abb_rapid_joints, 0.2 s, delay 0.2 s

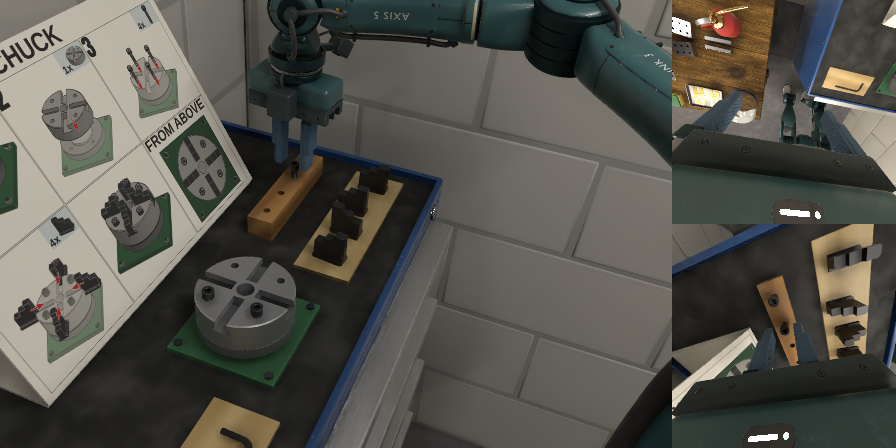R joints 99 50 -104 64 -81 86 -73, 560 -405 63, 1 1 -100, -100 8 0, 27. L joints -32 138 50 92 130 -95 37, 435 259 285, 0 0 -100, 0 -100 0, 110. Torso joints 443. Base. Camera 245 276 552, 27 -73 -63, -92 -38 6
T_ROB_R: MoveAbsJ [99.1,49.9,-104.0,63.5,-81.3,86.0,-73.0], vmax, fine, tool0;
T_ROB_R: g_MoveTo 27.0;
T_ROB_L: MoveAbsJ [-31.7,138.0,50.5,92.1,129.6,-94.7,36.8], vmax, fine, tool0;
T_ROB_L: g_MoveTo 110.0;
Set_torso [443.1];
Set_base [0.0,0.0,0.0];

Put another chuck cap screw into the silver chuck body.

T_ROB_R: MoveAbsJ [98.3,50.0,-104.0,63.7,-81.4,85.2,-72.9], vmax, fine, tool0;
